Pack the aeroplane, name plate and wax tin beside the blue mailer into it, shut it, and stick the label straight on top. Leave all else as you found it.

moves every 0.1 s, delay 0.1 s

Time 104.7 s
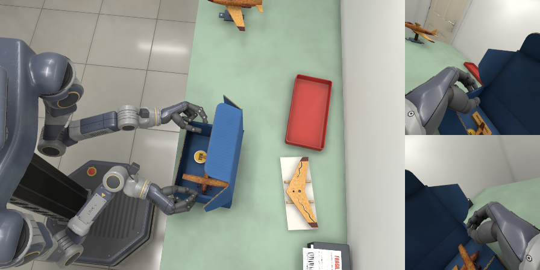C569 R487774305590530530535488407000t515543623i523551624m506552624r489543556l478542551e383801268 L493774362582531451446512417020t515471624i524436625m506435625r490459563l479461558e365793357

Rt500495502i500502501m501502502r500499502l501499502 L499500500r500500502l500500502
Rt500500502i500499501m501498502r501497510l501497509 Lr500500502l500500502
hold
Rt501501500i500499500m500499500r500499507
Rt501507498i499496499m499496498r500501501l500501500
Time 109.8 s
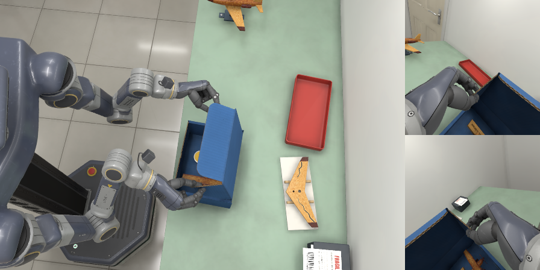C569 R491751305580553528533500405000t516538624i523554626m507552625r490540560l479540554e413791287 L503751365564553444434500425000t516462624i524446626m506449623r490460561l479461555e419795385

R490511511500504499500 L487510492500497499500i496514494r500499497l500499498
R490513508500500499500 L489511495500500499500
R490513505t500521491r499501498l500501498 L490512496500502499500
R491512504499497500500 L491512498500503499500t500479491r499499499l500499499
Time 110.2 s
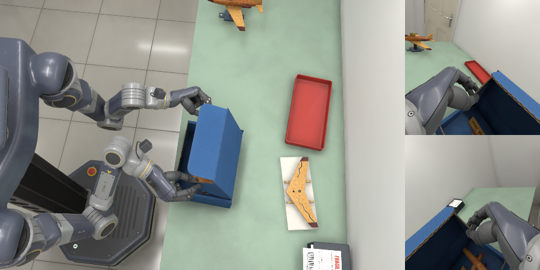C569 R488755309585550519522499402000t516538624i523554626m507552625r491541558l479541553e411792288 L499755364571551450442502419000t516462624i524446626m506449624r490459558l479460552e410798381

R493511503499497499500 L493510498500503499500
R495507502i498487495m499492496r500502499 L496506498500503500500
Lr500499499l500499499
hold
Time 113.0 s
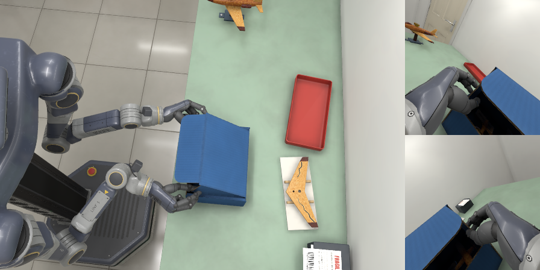C569 R489774307591530529533488407000t515538624i525554626m506551625r490543555l478542551e386801269 L495774364582531451445513417022t515471624i524431626m506437625r490458559l478459554e368795360

Li500504500r500500503l500500503
Lr500500502l500500502
hold
Lr500500502
Rt499522490i496486494m500495497 Lr500500502l501500501
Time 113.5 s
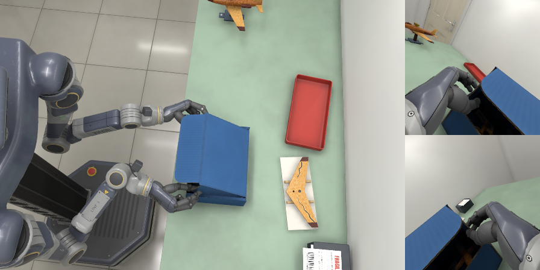C569 R489774307591530529533488407000t515538624i525554626m506551625r490543555l478542551e386801269 L495774364582531451445513417022t515472624i524435625m506435625r490459564l478461558e368795360

hold
Lr500501501
Ll500500501
hold
L499500501
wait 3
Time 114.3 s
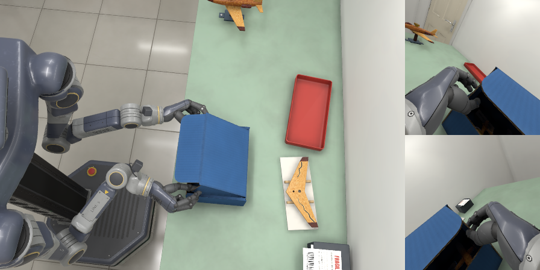C569 R489774307591530529533488407000t515537624i524554626m506551624r490543555l478542551e386801269 L495774364582531451446513417022t515472624i524435625m506435625r490460566l479461560e368795360

L487494506501501501500
Rm500496498 L476489514504502502500t500504500i500496500m500495500
L476484519507503503500t500513500i500487500m500487500
L483479521510505505500t500516500i500484500m500484500
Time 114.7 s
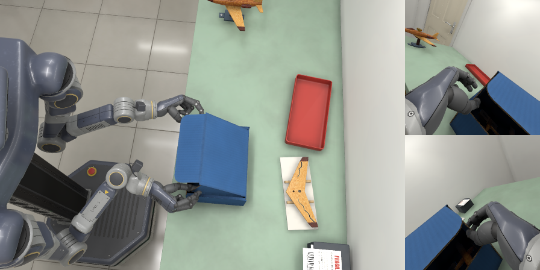C569 R489774307591530529534488407000t515537624i524553626m506551624r490543555l478542551e386801269 L489771368580535451444515419026t515474624i524432625m506432625r490460566l479461560e364793360

L490474519512507506500
L495471514514508507500
L498470508515509507500
L499471503515509506500
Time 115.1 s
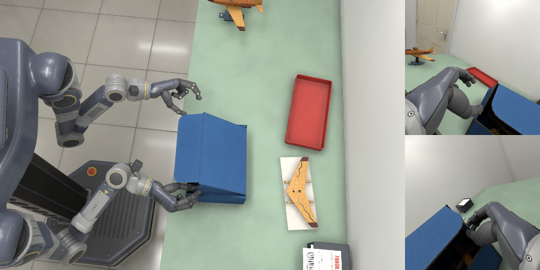C569 R489774307591530529534488407000t515538624i524553626m507551624r490543555l478542551e386801269 L485760376571552451434524429055t515488624i524418625m506418625r490460566l479461560e376798366

L500474497515509506500
L500476492515509505500
L500479487515510504500
L500483482515511502500e547485521
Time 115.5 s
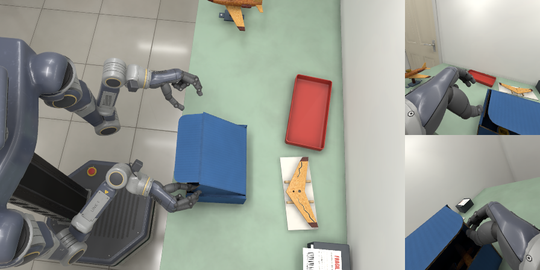C569 R489774307591530529534488407000t515538624i524553626m507551624r490543555l478542551e386801269 L484749374559567456423533446055t515489624i524418625m506418625r490460566l479461560e407799378

L500486477515511501500e537485515
L500488474515511500500e533485509
L500490473515511499500e528486504
L501492473514510498500e522488502
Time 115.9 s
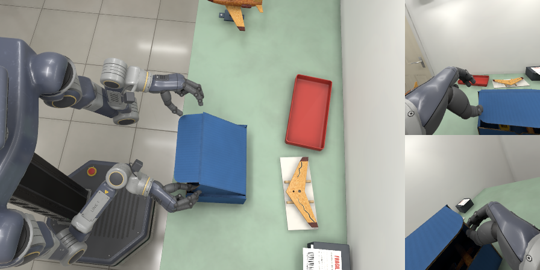C569 R489774307591530529534488407000t515538624i524553626m507551624r490543555l478542551e386801269 L485744364552578464415542469055t515489624i524418625m506418625r490460566l479461560e425793385

Rt498522491m499497499 L501495474514509497500
L500498474515510495500
L501501474515510494500
L502504475514509493500
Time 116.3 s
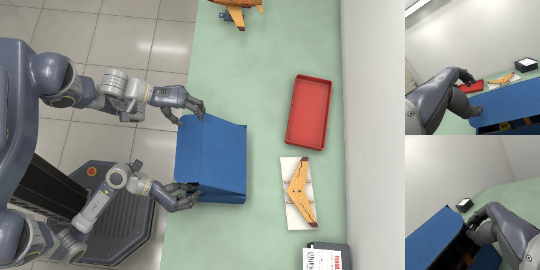C569 R489774307591530529534488407000t515538624i524553626m506551625r490543555l478542551e386801269 L485743353552582475415552493055t515489624i524418625m506418625r490460566l479461560e432789385

L502505476513508493500
L501506479511507494500
L502508483509506495500
Rt499517493i497490496m500498499 L502509487507505496500
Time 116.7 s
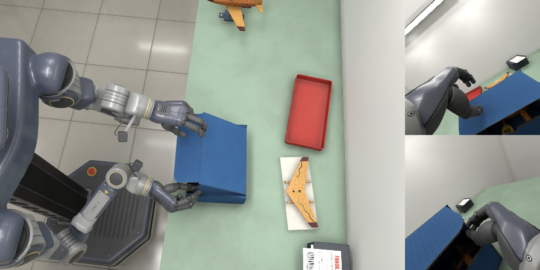C569 R489774307591530529534488407000t515538624i524553626m506551625r490543555l478542551e386801269 L487745343557581484420559513055t515489624i524418625m506418625r490460566l479461560e429791383

Rt500506498i499496499m500499500 L501507493
R497500500t500499500i500501500m500501500 L501504498501501499500
R487499500499498501500t500498500i500502500m500502500 L500502500
R476496499t499497500i500503500m500504500
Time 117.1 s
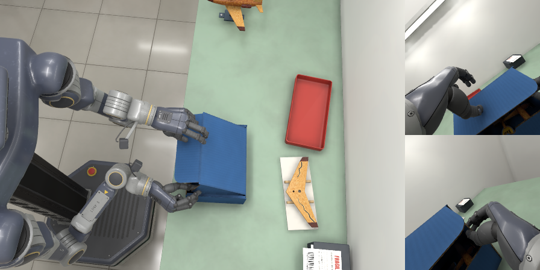C569 R488774307590531529534488407003t515536624i524556626m506552625r490543555l478542551e386801269 L488748341558580486422560519055t515489624i524418625m506418625r490460566l479461560e425794382

R475496493499497503500t499496500i500503500m500505500
R481497485499495506500t500493499i500509499m500510500r500498504l500499504
R494499479498492509500t500496500i500507499m500509500l500499503
R506500478497490511500r500498507l501498505
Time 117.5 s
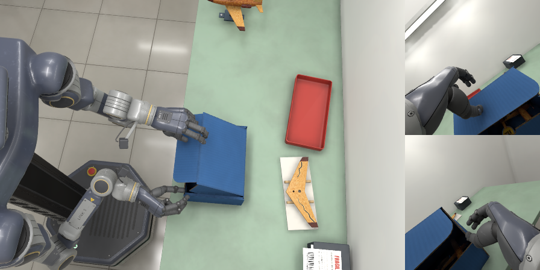C569 R479773303586538535541489410015t515530624i524561625m506560625r490542558l478541553e379801264 L488748341559580486422560519055t515489624i524418625m506418625r490460566l479461560e424794382

R517500481497489512500r500500504l500500503
R526500486497488513500r500500502l500500503
R533500493497488514500r500500502l500500503
R536500498497488513500r500500502l500500502
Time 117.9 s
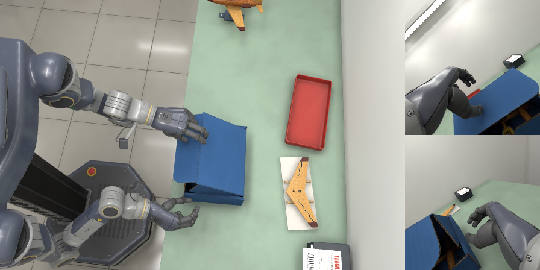C569 R487774296570555546558495419020t515529624i524564625m506564625r490541562l478540557e381801267 L488748341559580486422560519055t515489624i524418625m506418625r490460566l479461560e424794382

R527500500497491509500r500500502
R515500500498495505500r500500502l501500501
R505499500499497502500
R500499500500499501500r500499501
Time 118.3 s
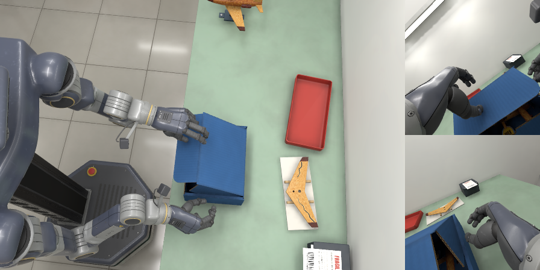C569 R498775296557564552567500426020t515529624i524564625m506564625r490541565l478540559e397799272 L488748341558580486422560519055t515489624i524418625m506418625r490460566l479461560e424794382

Rl500499501
hold
R500500501
R500503506 L497500500
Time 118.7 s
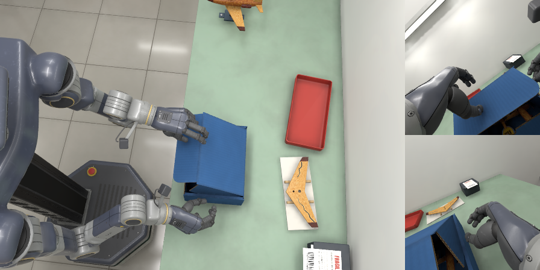C569 R498775296556564552568500426020t515529624i524564625m506564625r490540566l478539560e398799273 L488748341559580486422560519055t515489624i524418625m506418625r490460566l479461560e424794382

R501505512 L495501501
R501506512 L495503501500499499500
R500506508500499499500 L496505500
R499507504 L498508500499500499500
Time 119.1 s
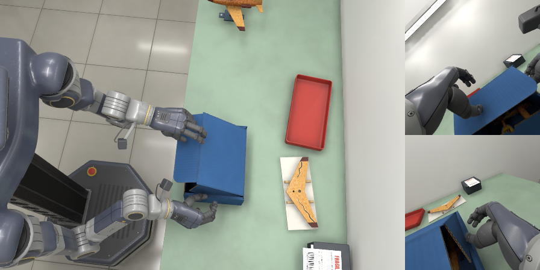C569 R498777301556564552568500427020t515529624i524564625m506564625r490540566l478539560e398799273 L486749341559579487423561518055t515488624i524418625m506418625r490460566l479461560e422795382

R499506502500500500500 L501511500
L505513499500500500500
L509514499t500502500
Rt498498500 L511514499
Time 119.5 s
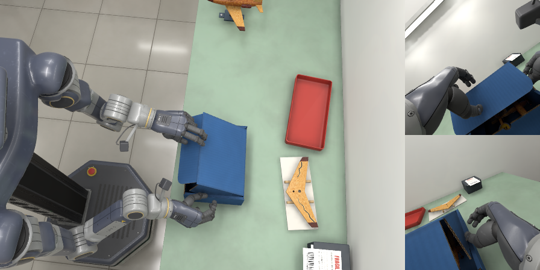C569 R498778301556564552568500427018t517531624i524564625m506564625r490540566l478539560e396799273 L488754341559579486423561518054t515488624i524418625m506418625r490460566l479461560e413798381

Rt497497500 L510513499500500499500
L505515500499500495500
Rt496497501 L500517500498500492500
L496519500497500489500
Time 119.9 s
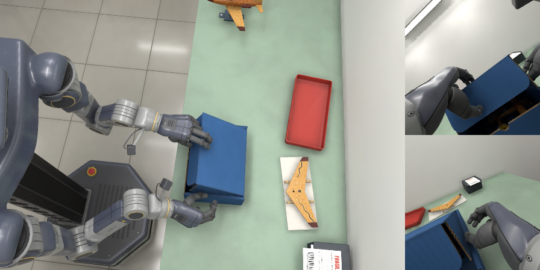C569 R498779301556564552568500427018t517530624i524564625m506564625r490540566l478539560e397799273 L491760341563576485426564518056t515490624i524418625m506418625r490460566l479461560e403800378

Rt495497501 L493519501497500487500t500500501
Rt495496501 L493518502498500490500
Rt494496501 L495516501499499494500
L497513501500499501500t500499500
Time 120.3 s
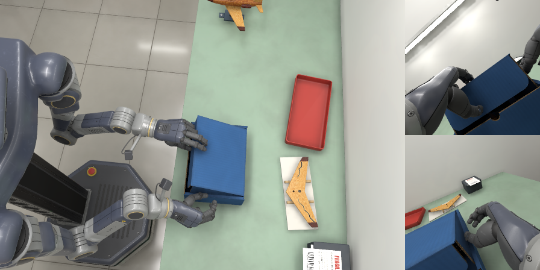C569 R498778301557564552568500427018t517531624i524564625m506564625r490540566l478539560e397799273 L489768341573566483436575515057t515490625i524417625m506418625r490460566l479461560e374798369

Rt493495500 L499509500501500507500t500497500i500502500m500502500
L502505499503501512500t500493499i499504500m500504499r500500498l500500498
L503504499504500516500r500500497
Rt493494501 L500503500504500516500m500503500l500500497
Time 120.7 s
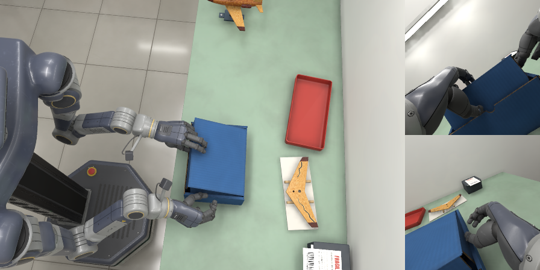C569 R498778301557564552568500427018t517531624i524564625m506564625r490540566l478539560e397799273 L488771341564575485427566517055t515489625i523418625m506420625r490460565l479461559e376798369

Rt492494501 L497503500503500514500t500493500i500504500m500503501r500499498
R499502500 L493504501502500510500t500494500i500505500m500504500r500499498l501499498
R499500499 L490505501502500506500t500505500i501498500m500497500r500500502l501501502
R498497498 L488507501501500503500i500496500m500496500r500500502
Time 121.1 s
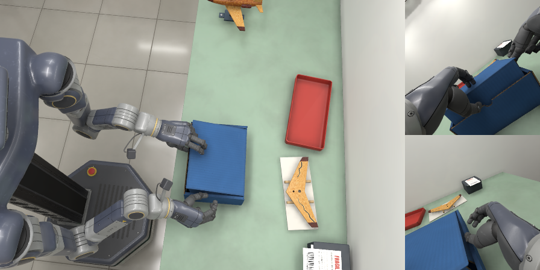C569 R499778301557564552568500427020t516529625i524564625m506564625r490540566l478539560e397799273 L486773341550586488417552519045t515481624i523421625m506421625r490459562l479460556e392801375

R497493495t493496500 L489510501i500496500
R497488489 L491512501i500499500m501498500r500500502l500500501
R498485485t501501500 L494513500m501501500l500500501
R498486486t505503500 L496512500
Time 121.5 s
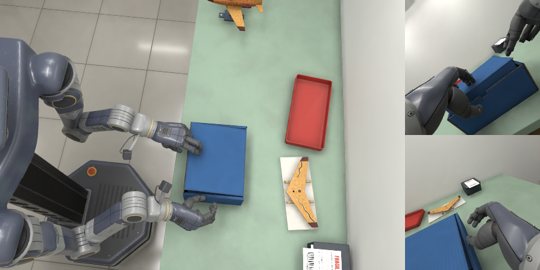C569 R498774298556564552568500427024t509525625i524564625m506564625r490540566l478539560e399799273 L482778342549586489416550520058t515488624i524415625m506414625r490460565l479461559e383800372

R499489489t506504499 L497511500i500502500m500503500
R499494494 L498508500m500504500
Rt502502500 L499506500i500503500
L499504500m500505500
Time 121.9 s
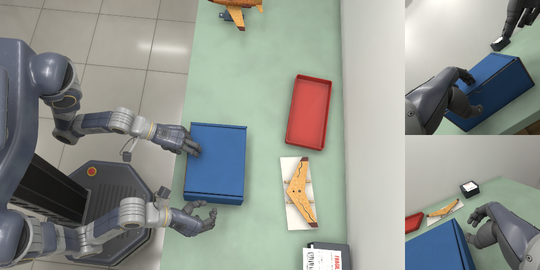C569 R498771294556564552568500427020t515529624i524564625m506564625r490540566l478539560e401798273 L481782342549586489416550520058t515489624i524416625m507415626r490460566l479461559e376798369

hold
Lm499505499
hold
R502500498499499500500t500495500i500504501m500505501 L499498500i500499500
R515503491493497499500t500494500i500506501m500506501 L501488502499501501500i500499500
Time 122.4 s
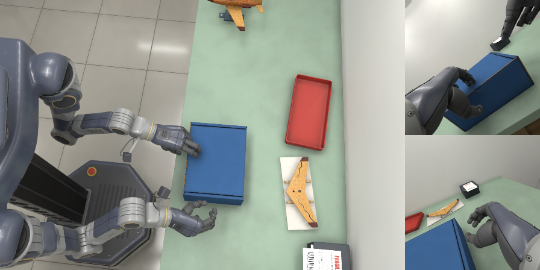C569 R498771294556564552568500427019t515530625i524564625m506564625r490540566l478539560e401798273 L481783342549586489416550520056t515489624i524418625m506417625r490460566l479461559e374798369

R529505483486495498500i500505500m500505500 L505478505498502502500t500496500i500504500m500505500
R536507480483494498500 L511478509496504504500t500495500i500505500m500505500
R537507480483493498500 L516483512493507505500t500495500i500505500
R536507480483493498500 L520488516491510507500t500496500i500505500m500504500
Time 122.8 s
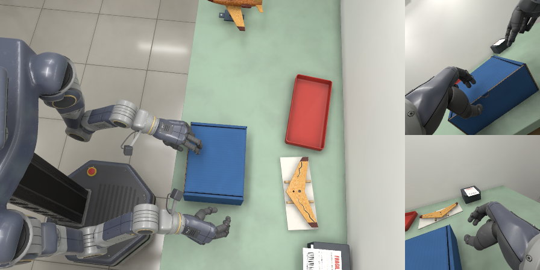C569 R509773288554572544573486433030t515524625i524570625m506570625r490540566l478539560e407797272 L484776344545588484415548521049t515486624i524421625m506423625r490460566l479461559e389801374

R535506480483493497500 L523491519490511508500t500496500i500505500m500504500e547494529
R535507481483493497500 L525493520489512508500t500496500i500505500m500504501e542490531
R536507480482494497500 L526495520489512509500t500496500i500505500m500504500e537487529
R536507480482494497500 L526494519489512509500t500496500i500505500m501504500
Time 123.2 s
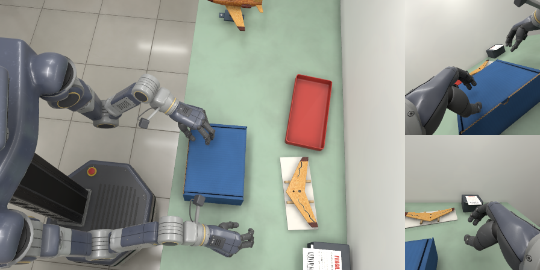C569 R525777278552580530579468448031t515524625i524570625m506570625r490540566l478539560e415793270 L494772351531588465414541528039t515481624i524427625m506428625r490460566l479461559e409798385

R535508480483493497500 L526494519488512508500t500496500i500505500m501505500
R535508480483493497500 L526494519488512508500t500496500i500505500m500504500
R536507481483493497500 L526495519489512509500t500496500i500506500m500505500
R536507480483493497500 L526496519489512509500t500496500i500506500m500505500
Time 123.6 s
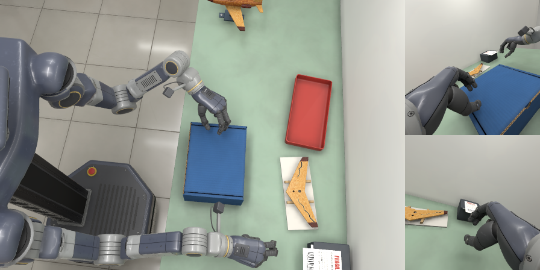C569 R542781269553584514582454466031t515524625i524570625m506570625r490540566l478539560e424788265 L505770359511583446415536538028t515476624i524433626m507433625r490460566l479461559e423791396

R534508481483494497500 L526496518489511508500t499496500i500506500m500505500
R529507483485495498500 L522496516491510507500t499496500i500506500m500505500
R523505487489495498500 L517497512493508506500t500496500i500506500m500505500
R512501492494497498500 L509498506496504503500t500496500i500506500m500505500
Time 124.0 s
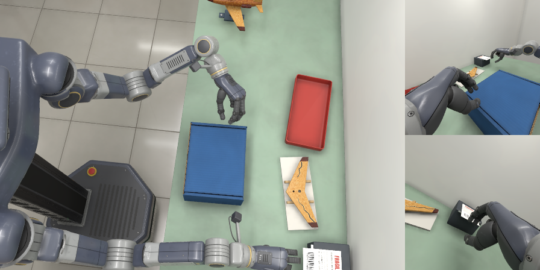C569 R557785260554584498583446487031t515524625i524570625m506570625r490540566l478539560e433781260 L516768367490574433418532548017t515472624i524440626m506439625r490460566l479461559e437779403

Lt500495500i500506500m500505500
Lt500495500i500506500m500505500
R499499500500500500500 Lt500495500m500505500
Lt500495500m500504500
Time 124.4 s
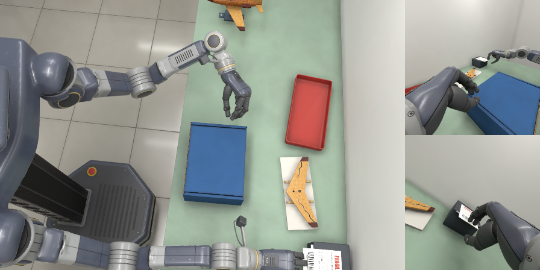C569 R560785258556583495582444492031t515524625i524570625m506570625r490540566l478539560e435779259 L518767369485571431419531550005t515466624i524447626m506446625r490460566l479461559e440776404

R499500500 Lt500495500
Lt500495500
Lt500495500
Lt500497499i499502499m500502499
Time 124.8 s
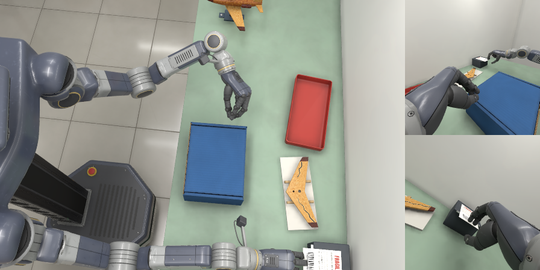C569 R561786258556583495583444492031t515524625i524570625m506570625r490540566l478539560e435778259 L519767369485571431419531549000t515461625i524450626m506449625r490460566l479461559e440776404

Lt501492497i499504498m499504498r500500498l500499499
L499499499t501492497r500500497l501500497
Lt500496499i500501499m500502499l501500497
Lr500500497l500500497
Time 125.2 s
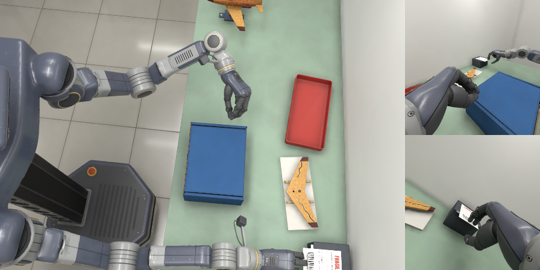C569 R561786258556583495583444492031t515524625i524570625m506570625r490540566l478539560e435778259 L518767368485571431419531549000t515458624i524450625m506450625r490460564l479461558e440776404

Lr500500497
R500500499499500496500t500503500i500499500 Lr499499498l500499499
R502501499499500488500t501508498i499497499m500497499r500500499l501500498 Ll500499499
R504503499499500483500t500503500i500499500m500499500r500501500l501500500
R505503498498500483500t500505499i500498500m500498500r500500499l500500499
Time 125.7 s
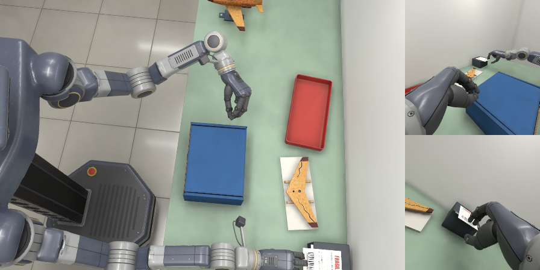C569 R562786258562578494578437493027t515527624i524569625m506569625r490540566l479539560e433780259 L518767368485571431419531549000t515459624i524450625m507450625r490459561l479460555e440776404

R505502498498500485500t500507498i500497499m500497499r500500497l500500498
R506502498499500488500t500499500i500501500m501500500r500500501l500500501
R507501500500500492500t500495501i500500501m500500501l500500501
R509500499500500496500i500500501r500500502
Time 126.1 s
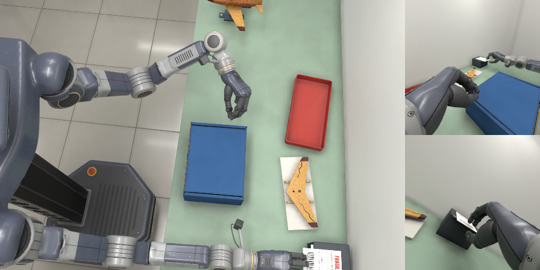C569 R565787257578562493562422494018t515533623i524567624m506567624r490540564l479539558e432782265 L518767368485571431419531549000t515459624i524450625m507450625r490459561l478460555e440776404

R510499498500500498500t500502501i500496500m500496500
R510498498i500494500m500495500
R507499499t500505500m500495500
Rt500505500i500495500m500495500
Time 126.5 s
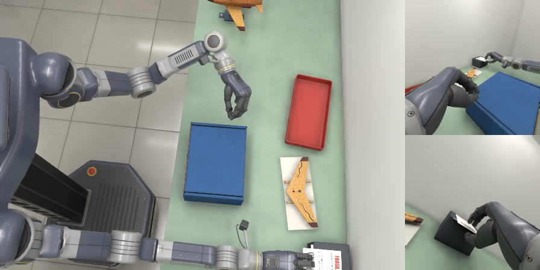C569 R570787257581559493558419494019t515530625i524564625m506564625r490540566l478539560e436778268 L519767368485571431419531549000t515459624i524450625m507450625r490459561l478460555e440776404

R499499499t500504500i500494500m500495500
Rt500504500i500494500m500495500
Rt500505500i500494500m500495500
Rt500505500i500494500m500495500
